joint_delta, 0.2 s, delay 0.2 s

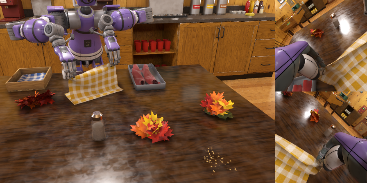R joints 122 46 -83 92 66 -61 36, 653 -167 884, 5 2 -100, 96 26 5, 0, tips 15 47 121, 22 54 124, 4 56 124, -13 53 122. L joints 134 29 -97 105 58 -81 85, 587 44 896, 5 0 -100, -99 -9 -5, 0, tips 16 -45 122, 22 -58 126, 4 -55 124, -12 -52 122. Torso joints 292. Base. Camera 1648 -202 1258, -84 31 -44, 35 94 0

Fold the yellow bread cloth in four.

R486522496538493491516500t503511495i499492497m500496498r500501500 L483499496533494484531500t502486494i499513495m500504498r500500500
